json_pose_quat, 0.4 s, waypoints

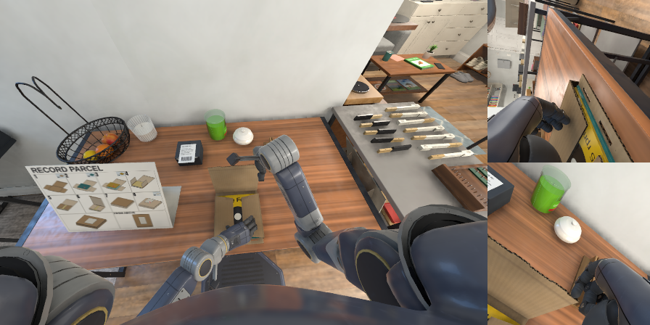R 408 -89 211, -8 0 -100, 100 -1 -8, 25, tips 17 18 107, 17 72 107, 6 43 74, -10 40 66, -22 39 59. L 260 -5 29, 62 -4 -78, -1 100 -6, 80, tips 11 1 126, 19 -95 126, 4 -95 125, -12 -99 121, -28 -98 105. Base. Camera 102 -6 711, 57 -5 -82, -9 -100 0
{"right": {"position": [0.408, -0.089, 0.211], "rotation": [0.030, -0.710, -0.703, 0.030], "gripper": 0.025, "thumb": [0.017, 0.018, 0.107], "index": [0.017, 0.072, 0.107], "middle": [0.006, 0.043, 0.074], "ring": [-0.010, 0.040, 0.066], "little": [-0.022, 0.039, 0.059]}, "left": {"position": [0.260, -0.005, 0.029], "rotation": [0.330, -0.014, 0.944, -0.026], "gripper": 0.080, "thumb": [0.011, 0.001, 0.126], "index": [0.019, -0.095, 0.126], "middle": [0.004, -0.095, 0.125], "ring": [-0.012, -0.099, 0.121], "little": [-0.028, -0.098, 0.105]}, "base": [0.000, 0.000, 0.000]}

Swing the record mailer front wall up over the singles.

{"right": {"position": [0.311, -0.089, 0.188], "rotation": [0.035, -0.704, -0.709, 0.035], "gripper": 0.027, "index": [0.016, 0.077, 0.109]}, "left": {"position": [0.260, -0.004, 0.031], "rotation": [0.327, -0.014, 0.945, -0.022], "gripper": 0.076, "thumb": [0.015, -0.001, 0.127], "index": [0.020, -0.093, 0.127], "middle": [0.004, -0.094, 0.125], "ring": [-0.013, -0.099, 0.121]}}
